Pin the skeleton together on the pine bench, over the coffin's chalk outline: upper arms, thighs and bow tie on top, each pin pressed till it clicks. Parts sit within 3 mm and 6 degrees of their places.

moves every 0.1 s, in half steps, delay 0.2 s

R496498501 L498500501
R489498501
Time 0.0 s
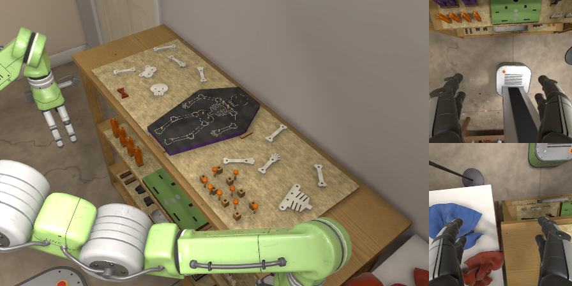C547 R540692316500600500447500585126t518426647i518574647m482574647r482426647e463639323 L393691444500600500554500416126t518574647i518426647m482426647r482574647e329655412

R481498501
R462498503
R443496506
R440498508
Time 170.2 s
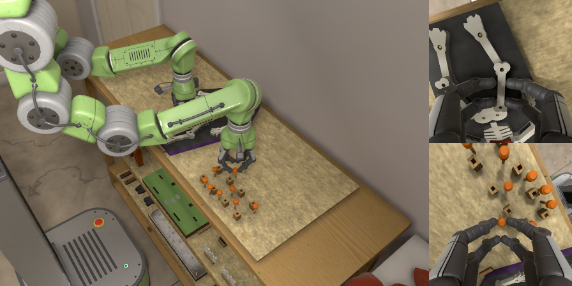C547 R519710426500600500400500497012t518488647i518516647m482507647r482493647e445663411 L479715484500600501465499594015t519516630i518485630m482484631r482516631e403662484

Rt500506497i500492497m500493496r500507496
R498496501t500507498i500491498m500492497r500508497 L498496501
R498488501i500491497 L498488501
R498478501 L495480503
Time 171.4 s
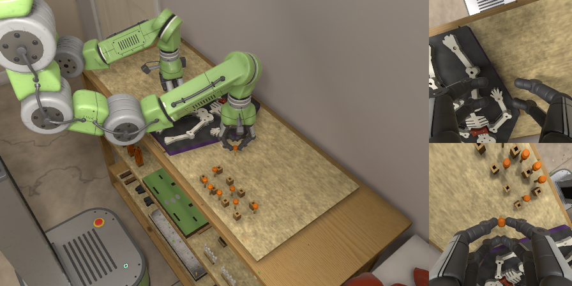C547 R519700443500600500400500497010t518489646i518515646m482506646r482494646e449658418 L466705501501600500465500594046t519531632i518469632m482469632r482531632e393665490

R498498607e515498529 L433486586e459490523
R496498604m500489495r500511495 L433486584
R497500594 L436488583
R496504580 L442488576
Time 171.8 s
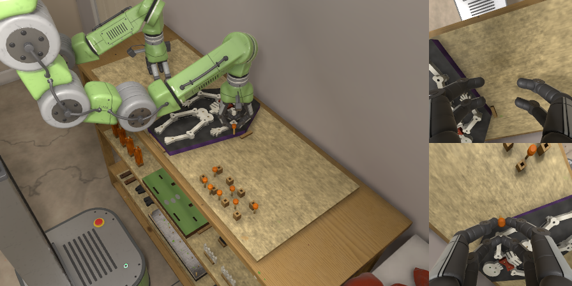C547 R519700465500600500400500497010t518489646i518515646m482506645r482495645e454656428 L453702519501600500465500594049t519533632i518467632m482467632r482533632e384664495

R497508553 L457490555
R497510528 L473494534
R500508508 L486496515
R500504500
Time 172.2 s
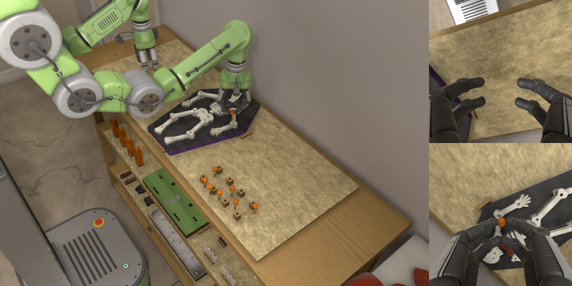C547 R519702478500600499400500497010t518489646i518515646m482506645r482495646e456654435 L444700531501600500465500594049t519533632i518467632m482467632r482533632e379663497

R499502496
hold
hold
hold
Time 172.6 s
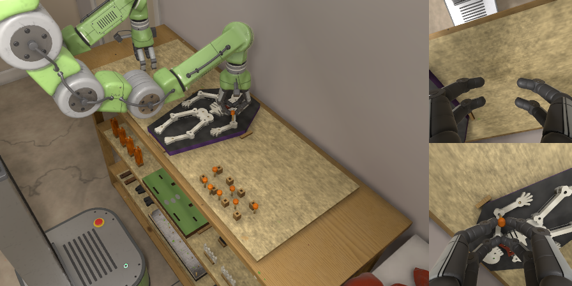C547 R519702478500600500400500497010t518489646i518515646m482506645r482495646e456655434 L443700532500600500465500594049t519533632i518467632m482467632r482533632e379663497

hold
hold
R499498498 L499500498
hold
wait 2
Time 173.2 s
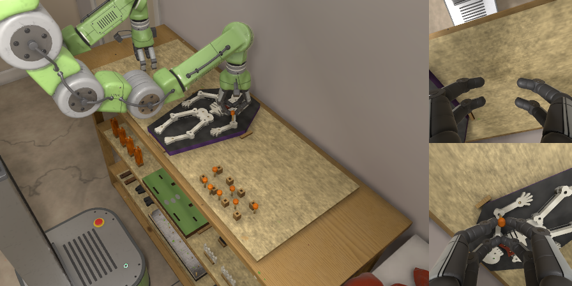C547 R519702477500600500400500497009t518490646i518515646m482506645r482495645e456655434 L444700532500600500465500594049t519533632i518467632m482467632r482533632e379663497

Rt500512495i500483493m500484492r500516492
Rt500513494i500481492m500483491r500517491
hold
Rm500483491
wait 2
R499498498501500502500
R502500499500500506500
R505500497502500509500
R507500498502500509500
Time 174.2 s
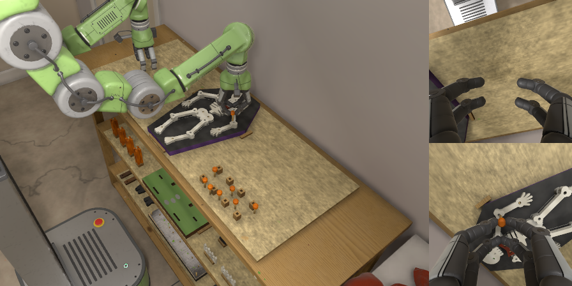C547 R519703477497600500400497497009t518490646i518515646m482506645r482495645e457654435 L443700532500600500465500594049t519533632i518467632m482467632r482533632e379663497

R505500497
R500500498501500502500
R498504500
R498506500
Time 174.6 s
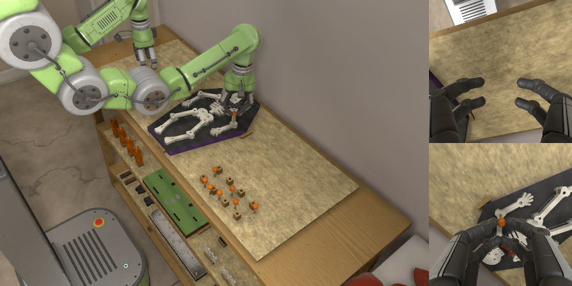C547 R520703477494600502400494497009t518490646i518515646m482506645r482495645e460653435 L444700532500600500465500594049t519533632i518467632m482467632r482533632e379663497

R496508499
R496508499
R496508499
R498508500
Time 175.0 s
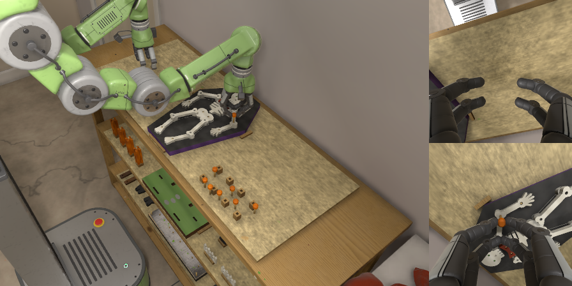C547 R520705477494600502400494497009t518490646i518515646m482506645r482495645e460653435 L444700532500600500465500594049t519533632i518467632m482467632r482533632e379663497

R498510500
R498510500
R497508497
R497506497
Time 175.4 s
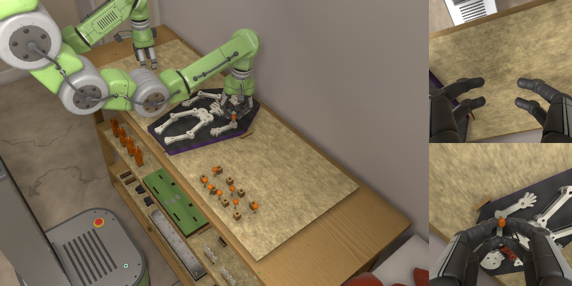C547 R520707477494600502400494497009t518490646i518515646m482506645r482495645e460654435 L443700532500600500465500594049t519533632i518467632m482467632r482533632e379663497

hold
R498500500
hold
R498502500
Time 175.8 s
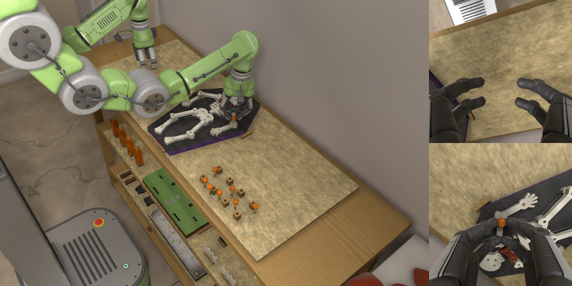C547 R520708477494600502400494497009t518490646i518515646m482506645r482495645e459654435 L444700532500600500465500594049t519533632i518467632m482467632r482533632e379663497

R498506500
R496506499t500507497i500490497m500491496r500509496
R494504499t500499500i500499500m500499500r500501500
Ri500501500m500501500r500499500
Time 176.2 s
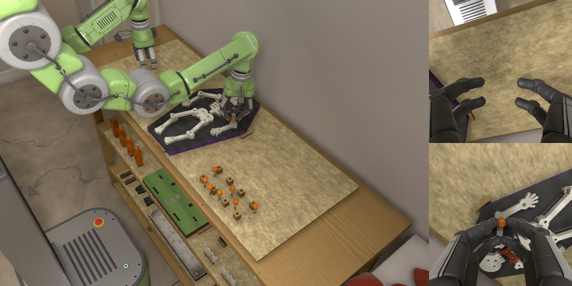C547 R520708477494600502400494497010t518490646i518516646m482506645r482495646e460654435 L443700532500600500465500594049t519533632i518467632m482467632r482533632e379663497

Rt500499500i500502500m500501500r500499500
R498488500t500498500i500502500m500502500r500498500
R496472499t500497500i500502500m500502500r500498500
R496466501t500499501i500495500m500496501r500503501
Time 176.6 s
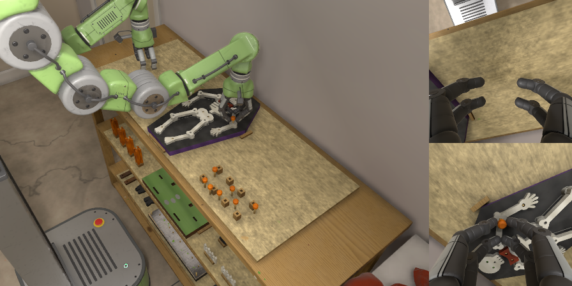C547 R520708477494600502400494497015t518487646i518518647m482508646r482492646e459654434 L444700532500600500465500594049t519533632i518467632m482467632r482533632e379663497

R496478499t500499501i500495500m500496501
Ri500495500m500496500r500504500
Ri500495500
Ri500495500m500497499
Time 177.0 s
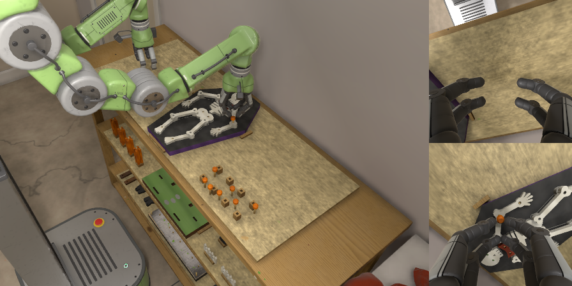C547 R519704477494600502400494497012t518486647i518514647m482507648r482493648e459653435 L443700532500600500465500594049t519533632i518467632m482467632r482533632e379663497

Ri500495500
R498500500i500495500
R498502500i500495500
R498506500t500507498i500493497m500490496r500510496
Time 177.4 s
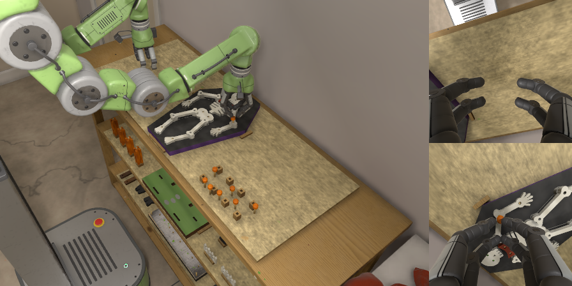C547 R520704477494600502400494497006t518486647i518508647m482507647r482493648e459653435 L444700532500600500465500594049t519533632i518467632m482467632r482533632e379663497

R498512500t500512495i500487493m500483492r500517492
R498518500t500515494i500484491m500478488r500522488
R499520498
R497526497t500509496i500491496m500483491r500518491
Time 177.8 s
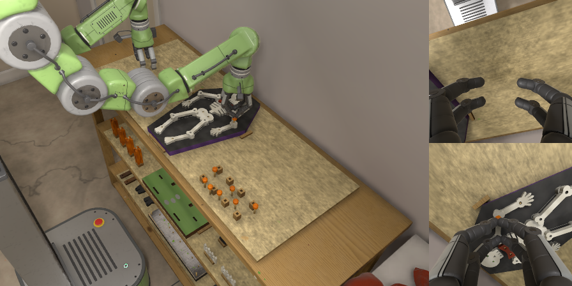C547 R520705478494600502400494497000t518490646i518502643m482505647r482495647e459653435 L443700532500600500465500594049t519533632i518467632m482467632r482533632e379663497

R495528497t500507498i500493498m500485493r500515493
R493530496t500508497i500492498m500483492r500516492
R497518497t500506497i500495498m500486493r500515493
R497514497t500504498i500498500m500489495r500511495
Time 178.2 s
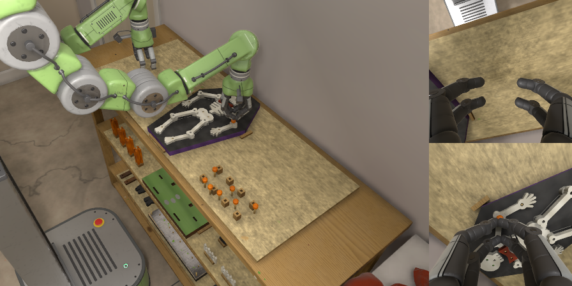C547 R520708478494600501400494497000t518490646i518501643m482505647r482495647e459654435 L443700532500600500465500594049t519533632i518467632m482467632r482533632e379663497

hold
hold
hold
R497502497
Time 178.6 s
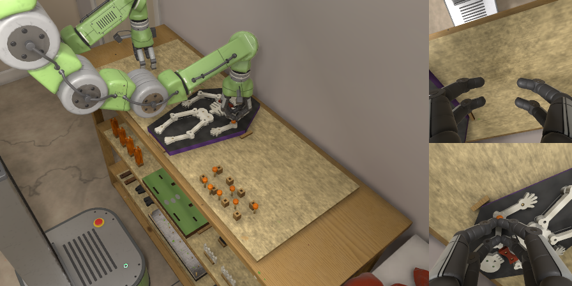C547 R520709478494600501400494497000t518490646i518501642m482506647r482494647e459654435 L443700532500600500465500594049t519533632i518467632m482467632r482533632e379663497

R497492497
R496484493502498500500
R491478485500496500500t500505498i500496499
R481478460500490498500t500506498i500494498m500487494r500513494
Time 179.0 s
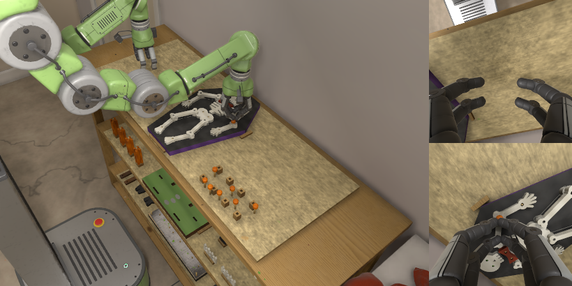C547 R520707477494600502400494497000t518490646i518502644m482506647r482494647e459654434 L444700532500600500465500594049t519533632i518467632m482467632r482533632e379663497

R470482432500484498500
R458490405500476498500t500502499i500499499m500493496r500507496
R452496387501472496500t500495500i500509501m500505498r500495498
R449502378499470496500t500491500i500516502m500513499r500487499
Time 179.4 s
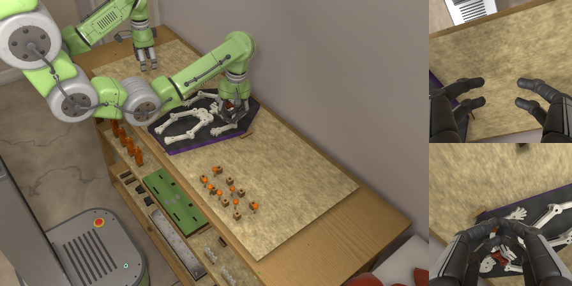C547 R514704465495600502401496486000t518490646i518503644m482506647r482494647e452658427 L443700532500600500465500594049t519533632i518467632m482467632r482533632e379663497

R447502375499468498500i500515502m500513500r500487500
R449502378498468500500t500495501
R448504380499470498500
R452506387497472497500
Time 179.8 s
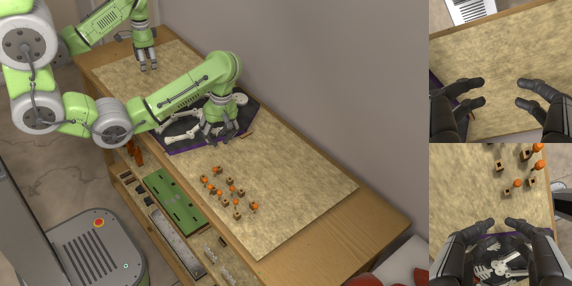C547 R504704440498600502406499465020t518482646i518518646m482518646r482482646e436662413 L444700532500600500465500594049t519533632i518467632m482467632r482533632e379663497

R457508400497474497500
R468512430496482499500
R480514458498490500500
R492512482
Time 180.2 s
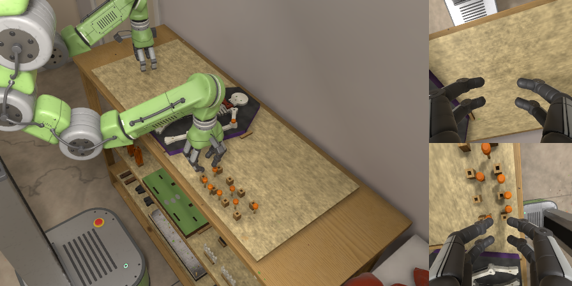C547 R496706420500600501414500449022t518481647i518519646m482520646r482481646e422663407 L443700532500600500465500594049t519533632i518467632m482467632r482533632e379663497

R498508493498498501500
hold
hold
hold
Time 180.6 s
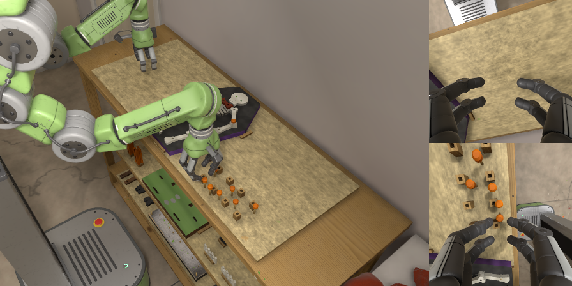C547 R495707417500600500415499447022t518481647i518519646m482520646r482481646e421664406 L444700532500600500465500594049t519533632i518467632m482467632r482533632e379663497

hold
hold
hold
R498504501
R498512501502500499500
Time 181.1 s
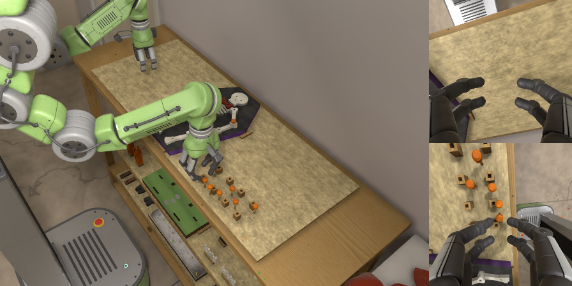C547 R495707417500600499415499447022t518481647i518519646m482520646r482481646e421664406 L444700532500600500465500594049t519533632i518467632m482467632r482533632e379663497

R498520501
R498522500t500504500i500498500m500498500r500502500
R498516500t500506500i500495500m500496500r500505500
R498510500t500506499m500496500
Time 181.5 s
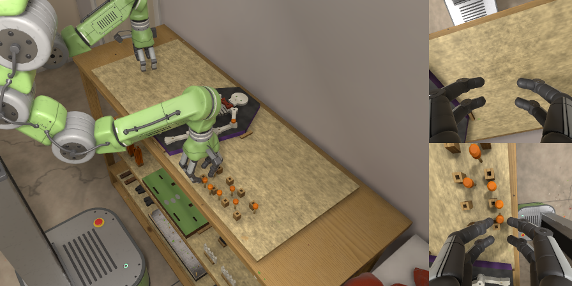C547 R495712418500600501415500447019t518483647i518518646m482519646r482481646e420665406 L444700532500600500465500594049t519533632i518467632m482467632r482533632e379663497

Rt500506500i500495500m500496500r500505500
R498500500t500503500i500498500m500496500r500505500
Rt500499500i500500499m500496500r500505500
R498498500t500499499i500500499m500496500r500505500
